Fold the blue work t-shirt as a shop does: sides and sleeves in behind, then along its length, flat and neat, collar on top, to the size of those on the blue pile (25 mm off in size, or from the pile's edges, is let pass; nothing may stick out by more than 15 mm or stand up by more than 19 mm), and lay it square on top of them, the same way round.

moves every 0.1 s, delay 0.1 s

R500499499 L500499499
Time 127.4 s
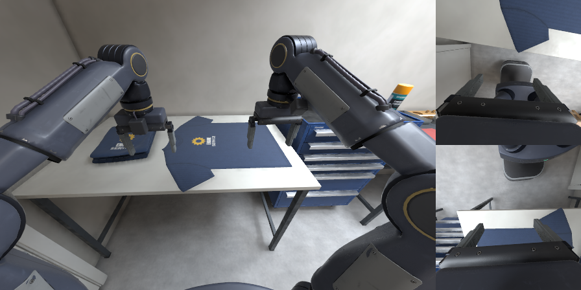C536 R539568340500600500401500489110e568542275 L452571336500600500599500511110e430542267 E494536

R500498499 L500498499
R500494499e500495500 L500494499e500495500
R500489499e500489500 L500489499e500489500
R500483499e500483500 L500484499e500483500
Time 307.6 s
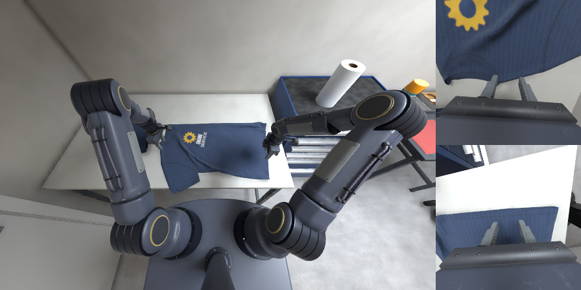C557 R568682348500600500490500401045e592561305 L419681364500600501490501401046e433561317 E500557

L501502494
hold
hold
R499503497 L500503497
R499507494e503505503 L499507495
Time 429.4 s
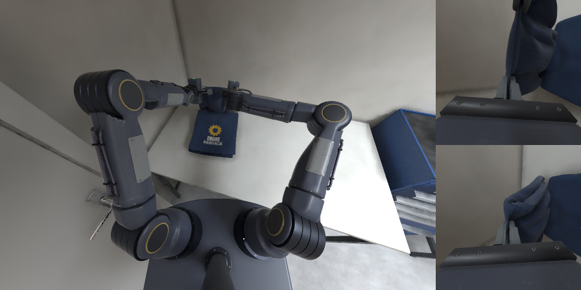C557 R516627414499547588487587453005e585587326 L481627418527547584500587451006e447551310 E500557

R497522478495501499500 L497522478496500502500
R497522479495501499500 L496522479496499503500
R497522479496501499500 L498522478496499503500
R497522479496500499500e500509503 L498522479496500502500
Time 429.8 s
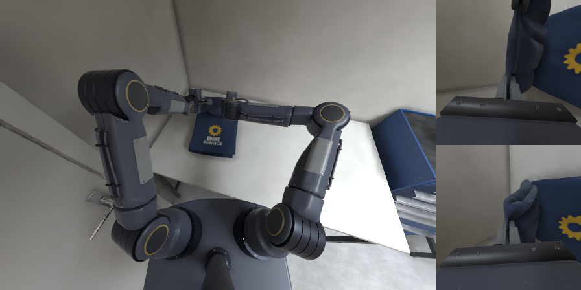C557 R515636405501553585487584447005e585588326 L480636410525552581498584446006e451550308 E500557

R497522479496500499500e500510503 L497523479496500502500
R497522479496501499500e500509503 L497523479497500502500
R497521479496501499500e497508504 L498521479497499502500
R497520479496500499500e498508504 L498521480497499502500e505503504
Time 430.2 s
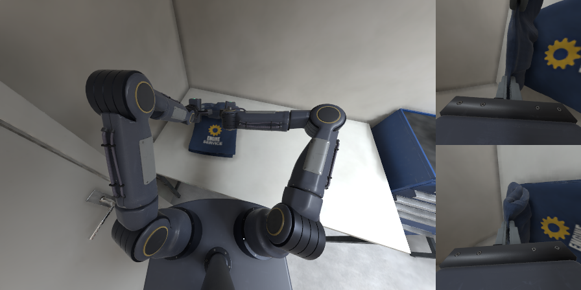C557 R514646397502557582488581443005e585591328 L479646401523557579496582442006e454550308 E500557

R497521480496500499500 L497521480497500502500e503504505
R497521480496501499500 L497521480497500501500
R497520480496500499500 L498519480497500501500
R497519480496500499500 L498519480496500502500
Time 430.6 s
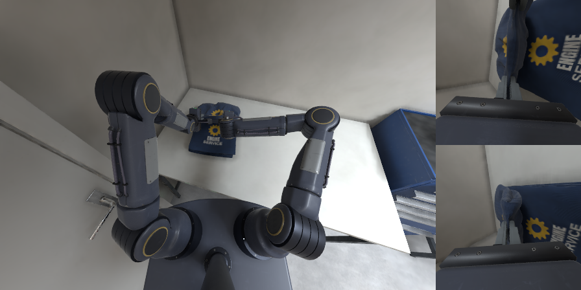C557 R513655389504562579489578439005e584594329 L478655393522561576494579439006e456551309 E500557

R498519481496500499500 L498519480496500502500
R497518481496500499500 L497519481496500502500
R498517481496500499500 L497517481497500502500
R497516481496500499500e498510503 L497516481497500502500
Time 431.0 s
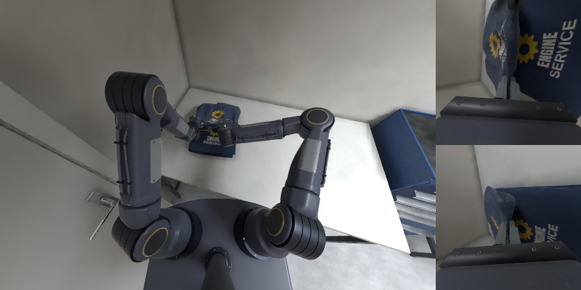C557 R512663381504566575490575435005e582597330 L477663386520565573492575435006e459553311 E500557

R498514482496500499500e498511503 L498514482497500502500
R498514482 L498514483497500501500
R498513482497500500500 L498512483497500501500
R497512483497500500500 L497513482497500500500
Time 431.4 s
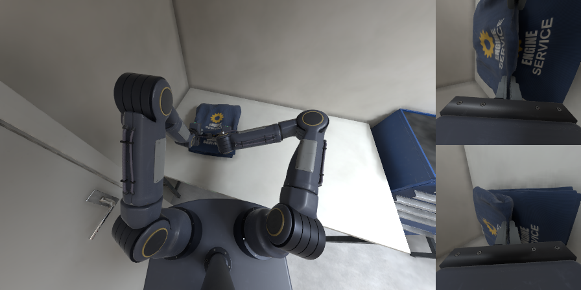C557 R511669374505569572491572431005e581601332 L476669379518569570491572432006e462554312 E500557

R497509484497500500500 L498509484497500500500
R497509484497500500500 L498509484
R498507485 L499506486498500501500
R498505485498500501500 L498506485498500501500
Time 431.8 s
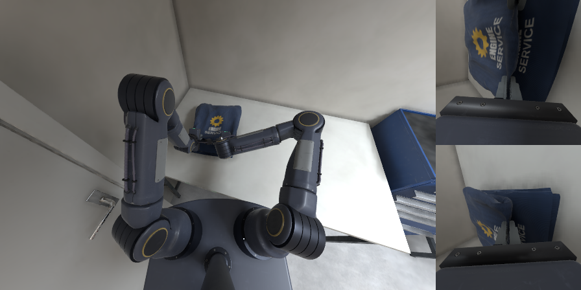C557 R510673368505572569491569429005e580603333 L475674373518571568491570429006e463556313 E500557

R498503486498500501500e501506501 L498504486498500500500
R498503487497500500500 L498504487498500500500
R499503489 L498502489498500500500
R499502490498500500500 L499502490
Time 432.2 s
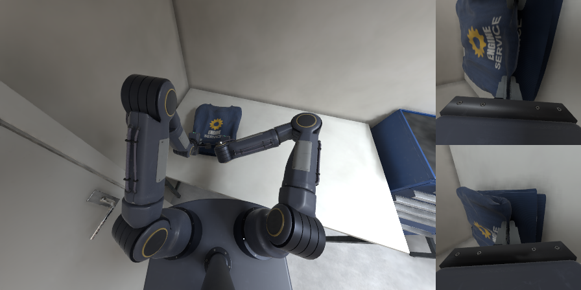C557 R509676363505574567490567427005e579605333 L475676368518573566490568427006e464556313 E500557

R499501493 L499500493499500500500
hold
hold
hold
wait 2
